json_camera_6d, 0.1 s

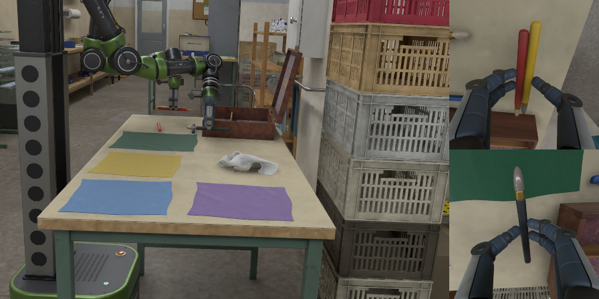R -60 -91 1873, -5 97 24, -2 -25 97, 10, tips 0 -14 145, 12 13 146, -12 13 146. L -235 -200 2263, -5 97 25, -1 -25 97, 24, tips 0 21 145, 12 -20 146, -12 -20 147. Base. Camera 1286, 5 -97 -25
{"right": {"position": [-0.060, -0.091, 1.873], "rotation": [-0.999, -0.042, -0.033, -0.022, -0.246, 0.969], "gripper": 0.010, "thumb": [0.000, -0.014, 0.145], "index": [0.012, 0.013, 0.146], "middle": [-0.012, 0.013, 0.146]}, "left": {"position": [-0.235, -0.200, 2.263], "rotation": [-0.999, -0.045, -0.020, -0.008, -0.246, 0.969], "gripper": 0.024, "thumb": [0.000, 0.021, 0.145], "index": [0.012, -0.020, 0.146], "middle": [-0.012, -0.020, 0.147]}, "base": [0.000, 0.000, 0.000]}

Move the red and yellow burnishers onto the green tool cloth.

{"right": {"position": [-0.103, -0.096, 1.864], "rotation": [-0.996, -0.029, -0.083, -0.074, -0.247, 0.966], "gripper": 0.000, "thumb": [0.000, -0.006, 0.142], "index": [0.012, 0.007, 0.143], "middle": [-0.012, 0.008, 0.144]}, "left": {"position": [-0.241, -0.212, 2.274], "rotation": [-0.999, -0.052, 0.015, 0.028, -0.252, 0.967], "gripper": 0.008, "thumb": [0.000, 0.011, 0.142], "index": [0.012, -0.013, 0.144], "middle": [-0.012, -0.012, 0.145]}, "base": [0.000, 0.000, 0.000]}
